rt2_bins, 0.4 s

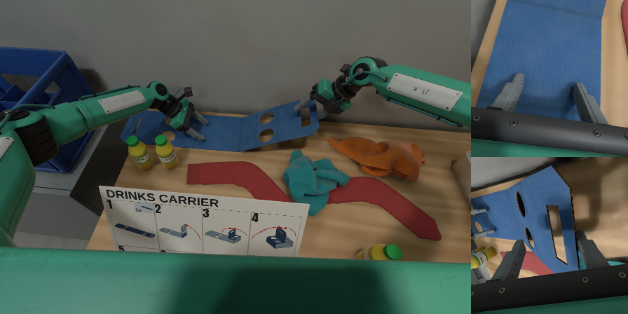R 668 -213 138, 12 52 -85, -6 -85 -53, 70. L 691 145 18, -4 -67 -74, -100 6 0, 70. Base. Camera 126 2 681, 56 2 -83, 3 -100 0

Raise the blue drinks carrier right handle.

0 131 166 171 128 128 128 92 128 128 128 128 128 128 93 128 128 128
